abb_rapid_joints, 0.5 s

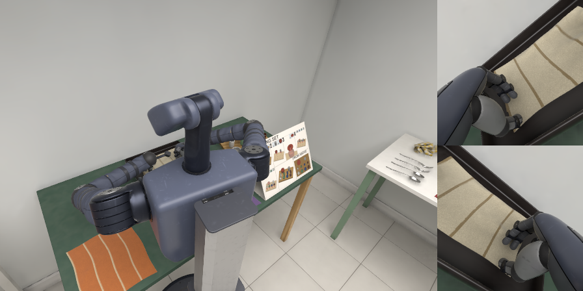R joints 76 40 -107 85 -139 33 -116, 636 -176 830, 7 7 -100, 97 23 8, 22, tips 15 28 124, 24 65 126, 6 65 125, -10 40 66, -22 39 60. L joints 55 18 -78 85 17 -71 77, 604 18 831, 9 -5 -99, -99 -6 -9, 26, tips 15 -26 125, 24 -67 125, 6 -67 125, -10 -40 66, -21 -39 59. Torso joints 722. Base. Camera -408 223 1760, 68 -43 -59, -49 -87 7
T_ROB_R: MoveAbsJ [76.2,40.1,-106.5,84.8,-138.8,33.0,-116.4], vmax, fine, tool0;
T_ROB_R: g_MoveTo 21.7;
T_ROB_R: Set_thumb [15.2,28.5,124.1];
T_ROB_R: Set_index [24.0,65.3,125.6];
T_ROB_R: Set_middle [5.9,65.0,125.2];
T_ROB_R: Set_ring [-9.9,40.0,65.9];
T_ROB_R: Set_little [-21.6,39.3,59.5];
T_ROB_L: MoveAbsJ [54.8,17.9,-78.1,85.2,16.9,-71.1,77.1], vmax, fine, tool0;
T_ROB_L: g_MoveTo 26.3;
T_ROB_L: Set_thumb [14.9,-26.1,124.6];
T_ROB_L: Set_index [23.6,-67.3,125.4];
T_ROB_L: Set_middle [6.4,-67.4,125.2];
T_ROB_L: Set_ring [-9.6,-39.7,66.2];
T_ROB_L: Set_little [-21.3,-39.0,59.2];
Set_torso [722.1];
Set_base [0.0,0.0,0.0];

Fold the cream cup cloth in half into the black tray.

T_ROB_R: MoveAbsJ [74.6,39.4,-106.4,83.1,-140.0,31.8,-116.0], vmax, fine, tool0;
T_ROB_R: g_MoveTo 22.0;
T_ROB_R: Set_thumb [15.4,28.2,124.1];
T_ROB_R: Set_index [24.0,65.5,125.7];
T_ROB_R: Set_middle [5.9,65.1,125.3];
T_ROB_R: Set_ring [-9.9,40.0,66.0];
T_ROB_R: Set_little [-21.4,39.3,59.6];
T_ROB_L: MoveAbsJ [53.8,17.5,-78.4,83.5,15.9,-69.5,77.4], vmax, fine, tool0;
T_ROB_L: Set_thumb [15.1,-26.1,124.7];
T_ROB_L: Set_index [23.6,-67.4,125.0];
T_ROB_L: Set_middle [6.4,-66.9,125.4];
T_ROB_L: Set_ring [-9.7,-39.6,66.2];
T_ROB_L: Set_little [-20.9,-39.0,59.9];
Set_base [0.1,0.0,0.0];
